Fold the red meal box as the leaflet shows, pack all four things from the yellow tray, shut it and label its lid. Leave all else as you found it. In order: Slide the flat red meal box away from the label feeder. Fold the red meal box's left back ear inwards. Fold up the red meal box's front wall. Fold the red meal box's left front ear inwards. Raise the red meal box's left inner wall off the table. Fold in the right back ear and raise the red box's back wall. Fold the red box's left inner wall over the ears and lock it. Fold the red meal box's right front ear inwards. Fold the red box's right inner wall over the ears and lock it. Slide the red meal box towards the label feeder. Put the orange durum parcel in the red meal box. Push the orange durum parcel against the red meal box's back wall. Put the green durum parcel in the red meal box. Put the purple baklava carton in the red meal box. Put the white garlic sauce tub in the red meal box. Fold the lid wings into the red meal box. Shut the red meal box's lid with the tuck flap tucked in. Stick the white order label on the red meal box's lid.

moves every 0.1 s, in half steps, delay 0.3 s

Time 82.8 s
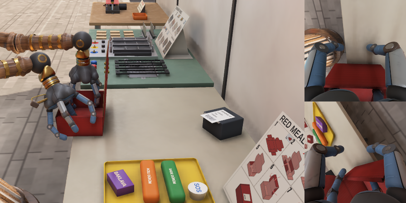C525 R437666546553576463498545589097t500440679i560500679m503557679r440500679e321601505 L429675627498600505564497577102t500560679i560500679m501439679r439499678e327602631

R502500476 Lm497508500r501506502
Lm498508500r502506502
Rm502473494
R502502482m503472494 Lm499507500r503506502
Rm503471494 Lm500507500
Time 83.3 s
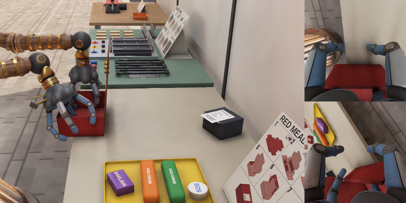C525 R437666544554576464497545589105t500440679i560500679m499565679r440500679e319601504 L430675626500600505564497577099t500560679i560500679m496441679r437499679e326602631

Rm503470493 Lr504507502
Rm503469493 Lm500507501
Rm503468493 Lm501507501
R500500496m504467492
R499498516 Lm501506500r504508501
R500474520m503468492 Lm501506500
R499438510m503475493 Lm501505500
R500414502m503480494 Lm501505501
